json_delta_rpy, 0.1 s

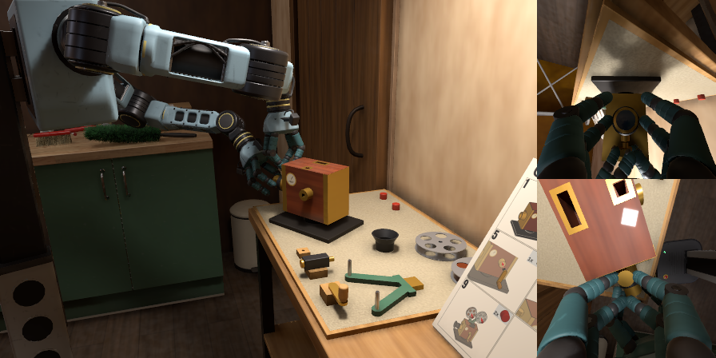R 505 -116 144, -2 -17 -99, -99 11 0, 15, tips 18 -16 131, 19 14 131, -19 5 128, -19 -5 128. L 494 -87 85, 17 -75 -64, 97 23 0, 36, tips 19 26 131, 19 -26 131, -19 -26 131, -19 27 131. Base. Camera -81 -1028 456, 48 82 -31, 85 -52 -5

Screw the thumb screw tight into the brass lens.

{"right": {"grip": 0.00}}
